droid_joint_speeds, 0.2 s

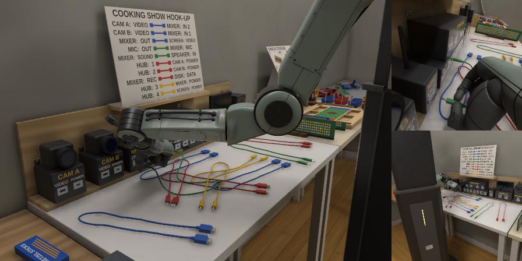R joints 32 18 70 -49 -89 129, 437 -436 41, 15 -43 -89, -88 -48 8, 0, tips 22 43 129, 25 64 132, 8 55 75, -13 52 67. Torso joints 758. Base. Camera 624 500 426, -33 -90 -27, -94 35 -1

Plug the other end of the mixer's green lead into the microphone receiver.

[0.06, 0.10, -0.10, 0.09, 0.00, -0.09, 1.00, 0.000, 0.000, 0.000, 0.000, 0.000, 0.000, 0.000, 0.000, 0.000, 0.000, 0.000, 0.000, 0.000, 0.000, 0.000, 0.00]
